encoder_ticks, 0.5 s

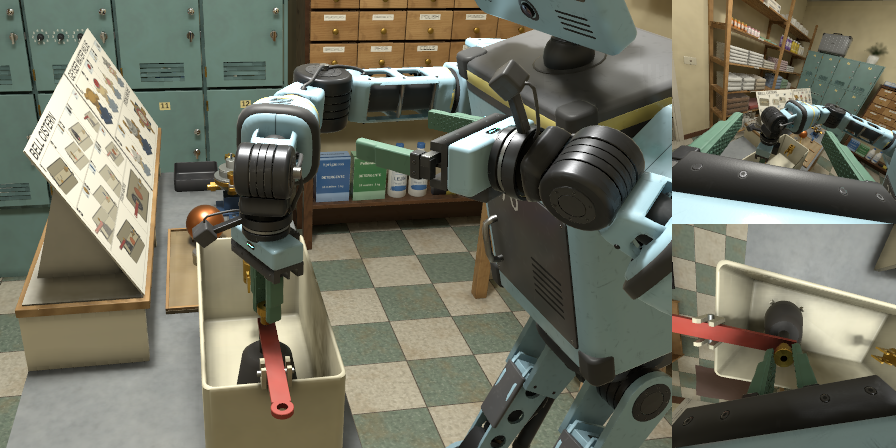R joints 110 -1 -93 66 -86 89 46, 512 52 225, 0 0 -100, 35 -94 0, 23. L joints 59 86 -14 130 -44 31 -24, 397 228 535, 51 -86 -7, -86 -51 4, 110. Torso joints 480. Base. Camera 685 921 798, -27 -86 -44, -96 28 3
3295,2040,986,2804,1075,3056,2576,23,2715,3026,1887,3522,1543,2402,1771,110,480,0,0,2048

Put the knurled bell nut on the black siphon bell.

3300,2035,971,2797,1081,3045,3343,12,2718,3023,1886,3520,1540,2404,1773,110,480,0,0,2048
